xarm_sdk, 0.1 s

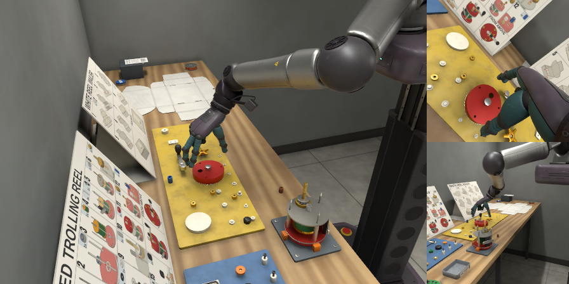R 545 -15 78, 0 0 -100, 92 40 0, 96, tips 15 -12 123, 23 104 125, 6 106 126, -10 40 66, -22 39 60. Base. Camera 629 773 614, -11 -84 -53, -99 15 -3
arm.set_servo_cartesian([544.8, -15.4, 77.7, -179.9, 0.0, 113.6])
arm.set_gripper_position(850)
arm.move_thumb(14.6, -12.0, 122.8)
arm.move_index(23.4, 103.8, 125.0)
arm.move_middle(6.5, 106.0, 125.7)
arm.move_ring(-10.3, 40.3, 65.6)
arm.move_little(-21.6, 38.8, 59.8)
base.move(0.0, 0.0, 0.0)

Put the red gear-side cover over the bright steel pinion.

arm.set_servo_cartesian([545.6, -15.6, 75.7, -180.0, 0.1, 113.5])
arm.move_thumb(14.6, -11.4, 123.3)
arm.move_index(23.2, 105.6, 124.1)
arm.move_middle(6.4, 105.7, 125.5)
arm.move_ring(-10.3, 40.2, 65.6)
arm.move_little(-20.6, 39.0, 59.9)
base.move(0.0, -0.1, 0.0)
